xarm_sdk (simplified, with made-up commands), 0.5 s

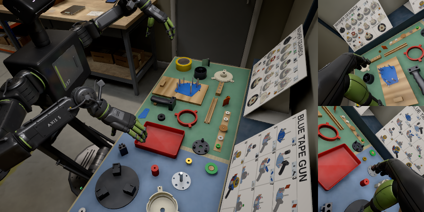R 444 -222 194, 0 -1 -100, 99 17 -1, 96, tips 15 -12 123, 21 106 124, 4 106 125, -13 107 122, -28 104 102. L 455 245 345, 0 0 -100, -100 0 0, 96, tips 15 12 123, 21 -106 124, 4 -106 125, -13 -107 122, -28 -104 102. Base. Camera 711 -644 799, -22 68 -70, 97 25 -7
right.set_servo_cartesian([443.8, -222.3, 194.0, -179.7, 0.3, 99.7])
right.set_gripper_position(850)
right.move_thumb(15.0, -12.1, 123.1)
right.move_index(21.1, 105.7, 124.2)
right.move_middle(4.0, 106.4, 125.3)
right.move_ring(-12.5, 106.8, 121.6)
right.move_little(-28.2, 104.4, 102.2)
left.set_servo_cartesian([454.6, 245.3, 344.9, 179.8, -0.1, -90.0])
left.set_gripper_position(850)
left.move_thumb(15.1, 12.0, 123.1)
left.move_index(21.1, -105.6, 124.2)
left.move_middle(4.0, -106.2, 125.3)
left.move_ring(-12.5, -106.9, 121.5)
left.move_little(-28.1, -104.4, 102.2)
base.move(0.0, 0.0, 0.0)

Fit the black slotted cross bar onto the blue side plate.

right.set_servo_cartesian([444.0, -222.3, 194.0, -179.7, 0.3, 99.7])
right.move_thumb(14.9, -12.0, 123.1)
right.move_index(21.1, 105.6, 124.3)
right.move_middle(3.9, 106.3, 125.3)
right.move_ring(-12.6, 106.7, 121.6)
right.move_little(-28.2, 104.3, 102.2)
left.set_servo_cartesian([433.3, 190.1, 313.1, 179.8, 0.0, -108.7])
